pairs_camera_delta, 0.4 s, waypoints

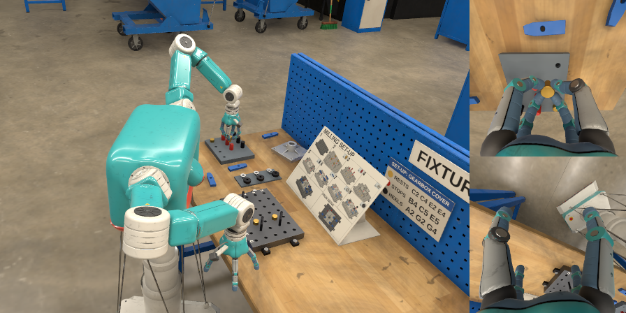R -9 319 1218, -7 85 53, -12 -53 84, 126, tips 0 -73 123, 72 0 123, 0 72 123, -72 0 123. L -22 -92 1957, -6 85 53, -35 48 -81, 17, tips 0 15 123, 16 0 121, 0 -15 123, -15 0 121. Base. Camera 1079, 6 -85 -53

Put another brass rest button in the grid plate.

R: position x=+0 y=+0 z=+0 thumb thumb_x=+0 thumb_y=+0 thumb_z=+0 index index_x=+0 index_y=+0 index_z=+0 middle middle_x=+0 middle_y=+0 middle_z=+0 | L: position x=+74 y=+73 z=-108 rotation rx=-0.2 ry=+0.0 rz=-0.1 grip=-15 thumb thumb_x=+0 thumb_y=-11 thumb_z=-6 index index_x=-11 index_y=+0 index_z=-5 middle middle_x=+0 middle_y=+16 middle_z=-9 ring ring_x=+9 ring_y=+0 ring_z=-4 | base forward=+0 left=+0 turn_left=+0.0
